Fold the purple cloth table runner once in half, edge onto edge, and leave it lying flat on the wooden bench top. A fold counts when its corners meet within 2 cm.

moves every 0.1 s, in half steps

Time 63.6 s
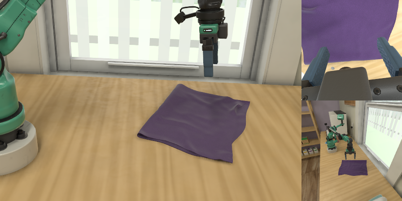C526 R537568432513599496472500404075

R544488524
R532494517
R518498509
hold
hold
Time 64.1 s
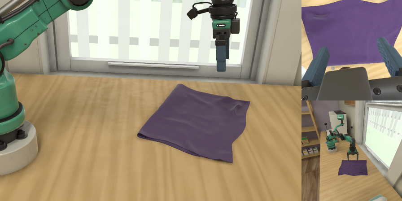C526 R543567435513599496472500404075

R500500500
hold
hold
hold
hold
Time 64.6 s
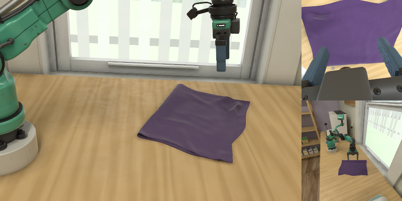C526 R543567435513599496472500404075

hold
